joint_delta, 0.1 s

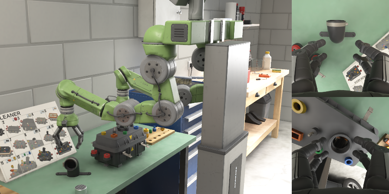R joints -26 -26 93 47 118 151 -155, 431 -22 958, 0 1 -100, 49 -87 -1, 59, tips 19 -37 146, 18 37 146, -18 38 146, -18 -38 146. L joints 11 -14 83 40 126 141 -30, 502 280 927, 0 -1 -100, 82 58 0, 65, tips 18 40 147, 18 -41 147, -18 -41 147, -18 40 147. Torso joints 716. Base. Camera -584 1255 1480, 55 -80 -23, -82 -57 1

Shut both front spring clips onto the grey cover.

R500501514488492509493501t500500500m500501500r500500500 L500500500500500500500499t500500500i500500500m500500500r500500500 B500500500
